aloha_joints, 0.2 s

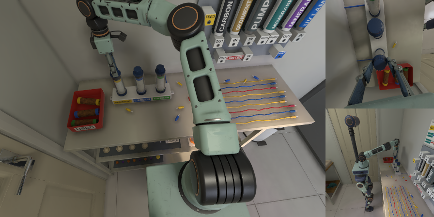R joints 4 68 73 65 -63 85 -41, 582 289 229, 0 0 -100, -99 -14 0, 50. Torso joints 439. Base. Head -8 57. Camera -11 126 742, 54 -7 -84, -13 -99 0
[0.062, 1.179, 1.278, 1.140, -1.092, 1.492, -0.711, 0.36, 0.439, 0.000, 0.000, 0.000, -0.131, 0.994]

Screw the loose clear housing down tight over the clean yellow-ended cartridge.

[0.070, 1.217, 1.338, 1.140, -1.153, 1.522, -1.176, 0.36, 0.441, 0.000, 0.000, 0.000, -0.131, 0.994]
